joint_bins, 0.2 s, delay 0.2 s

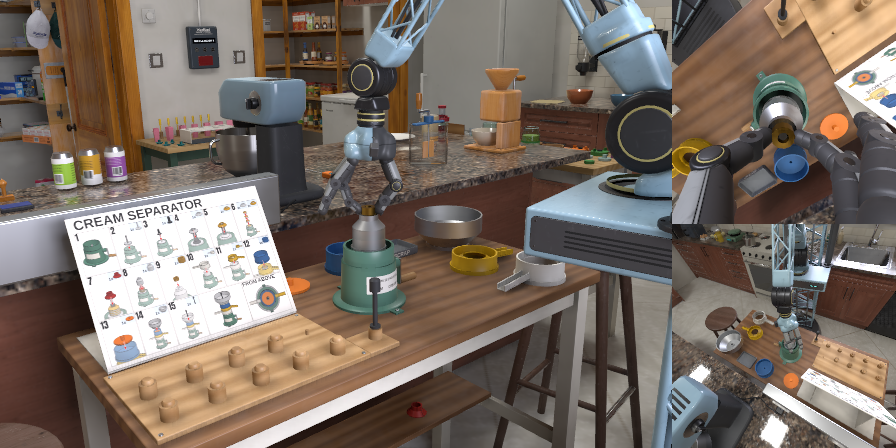R joints -7 25 3 120 2 33 -34, 609 99 217, 2 5 -100, 75 66 5, 24, tips 0 -26 175, 30 99 175, 0 21 176, -30 95 176. Torso joints 564. Base. Camera -264 1158 573, 65 -71 -28, -74 -67 -3

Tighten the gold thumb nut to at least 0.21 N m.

110 128 108 129 138 126 190 16 128 128 128 128 128 128 128 128 128 128 128 128 128 128 128 128
